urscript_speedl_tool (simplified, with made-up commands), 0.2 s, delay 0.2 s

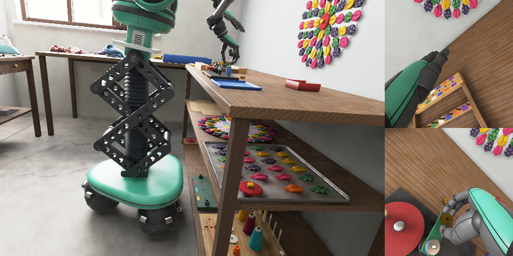R 194 33 1264, -1 100 1, 98 0 20, 24, tips 15 28 124, 24 66 125, 6 66 124, -10 40 66, -21 39 60. L 212 -137 1572, 0 100 0, -100 0 -7, 29, tips 56 -104 74, 27 -143 97, 5 -153 102, -18 -145 97, -39 -121 88. Base. Camera 916, 3 31 95, 100 -9 0

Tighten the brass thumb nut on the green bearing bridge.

right: speedl(in_tool([0.002, 0.003, 0.005, 0.00, -0.01, 2.24]), a=5)
right: rq_move(241)
right: set_thumb([0.000, 0.000, 0.000])
right: set_index([0.000, 0.000, 0.000])
right: set_middle([0.000, 0.000, 0.000])
right: set_ring([0.000, 0.000, -0.007])
right: set_little([0.002, 0.006, -0.012])
left: speedl(in_tool([0.000, 0.000, 0.000, 0.00, 0.00, 0.00]), a=5)
left: rq_move(176)
left: set_thumb([0.000, 0.000, 0.000])
left: set_index([0.000, 0.000, 0.000])
left: set_middle([0.000, 0.000, 0.000])
left: set_ring([0.000, 0.000, 0.000])
left: set_little([0.000, 0.000, 0.000])
set_base([0.000, 0.000, 0.00])
